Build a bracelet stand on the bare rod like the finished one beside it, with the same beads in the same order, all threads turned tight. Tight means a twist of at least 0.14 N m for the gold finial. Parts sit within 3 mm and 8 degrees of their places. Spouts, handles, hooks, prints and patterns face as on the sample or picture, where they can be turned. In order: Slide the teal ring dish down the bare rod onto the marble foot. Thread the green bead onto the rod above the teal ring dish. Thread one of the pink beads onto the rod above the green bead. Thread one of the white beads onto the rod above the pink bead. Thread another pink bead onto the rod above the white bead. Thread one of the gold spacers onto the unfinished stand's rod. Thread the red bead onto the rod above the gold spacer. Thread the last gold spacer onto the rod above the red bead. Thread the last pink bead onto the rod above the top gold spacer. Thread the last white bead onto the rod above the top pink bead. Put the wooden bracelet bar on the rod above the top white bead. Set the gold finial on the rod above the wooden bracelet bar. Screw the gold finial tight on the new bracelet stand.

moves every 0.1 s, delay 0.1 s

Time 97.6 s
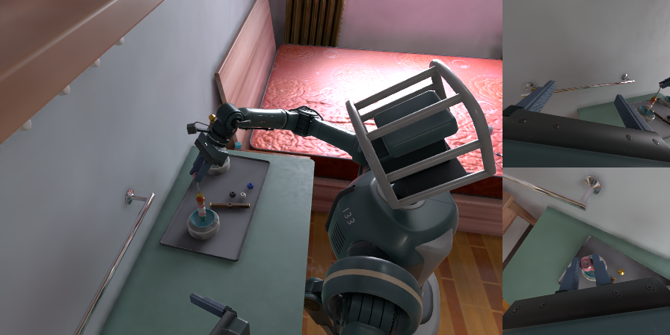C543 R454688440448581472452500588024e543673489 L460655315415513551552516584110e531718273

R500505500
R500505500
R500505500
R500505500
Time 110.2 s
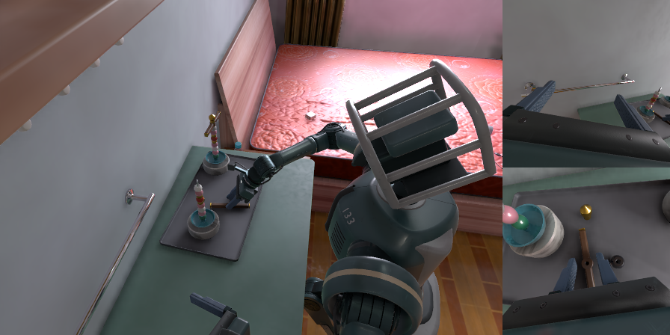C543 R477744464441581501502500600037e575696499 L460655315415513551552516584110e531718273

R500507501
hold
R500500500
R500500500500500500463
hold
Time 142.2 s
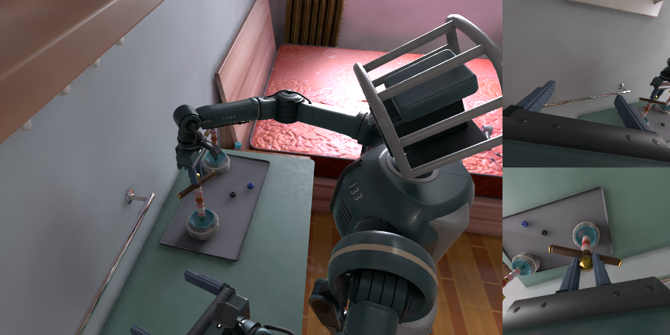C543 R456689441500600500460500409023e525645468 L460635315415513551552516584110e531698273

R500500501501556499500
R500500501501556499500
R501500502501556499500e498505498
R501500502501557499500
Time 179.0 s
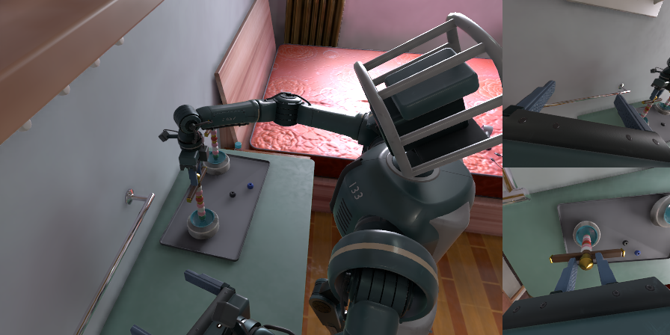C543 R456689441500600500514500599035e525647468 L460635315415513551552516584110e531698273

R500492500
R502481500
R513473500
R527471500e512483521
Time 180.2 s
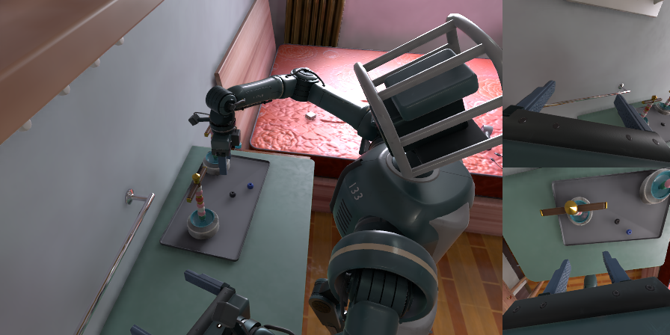C543 R478675440499600500514500599060e537635484 L460635315415513551552516584110e531698273

R500500500
hold
hold
hold
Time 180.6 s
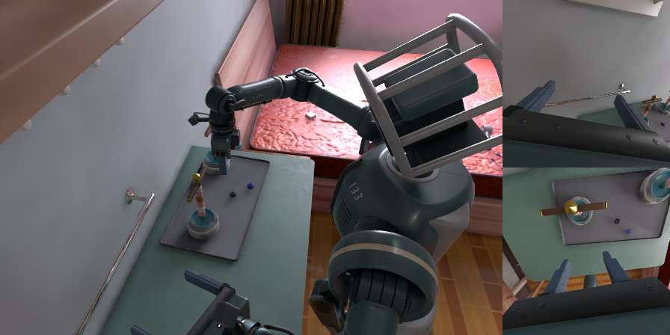C543 R478675440500600500514500599060e537636484 L460635315415513551552516584110e531698273

hold
hold
hold
hold
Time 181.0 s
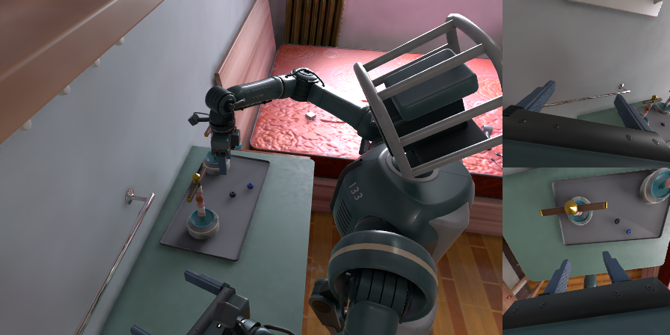C543 R478675440500600500514500599060e537636484 L460635315415513551552516584110e531698273

done
